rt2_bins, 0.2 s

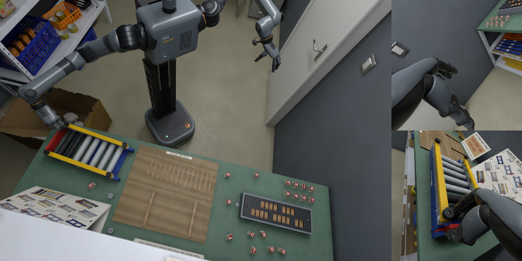R 56 -721 106, 0 1 -100, 100 9 0, 34, tips 17 22 124, 26 75 125, 6 70 124, -13 41 66. L 400 441 323, 0 0 -100, -90 -43 0, 96, tips 17 13 122, 29 -106 123, 6 -107 125, -18 -107 121. Base. Camera 855 -435 1178, -32 30 -90, 54 84 9

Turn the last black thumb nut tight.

0 146 138 128 128 128 128 169 128 128 128 128 127 127 128 128 128 128 128 128 128 128 128 128 128 128 0 128 128 128 128 128 128 128 128 128 128 128 128 128 128 128
